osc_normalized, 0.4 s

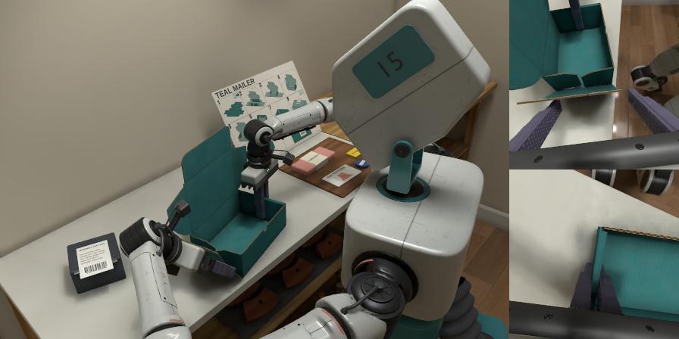R 471 -131 827, 0 1 -100, 0 100 1, 9. L 444 175 899, 1 -64 -77, -100 -1 0, 120. Base. Camera -58 747 1606, 45 -72 -52, -86 -50 -5

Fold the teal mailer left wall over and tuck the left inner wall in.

[0.000, 0.000, 0.000, 0.000, 0.000, 0.000, 1.00, 0.003, -0.286, 0.074, 0.215, -0.006, -0.005, -0.88, 0.000, 0.000, 0.000]
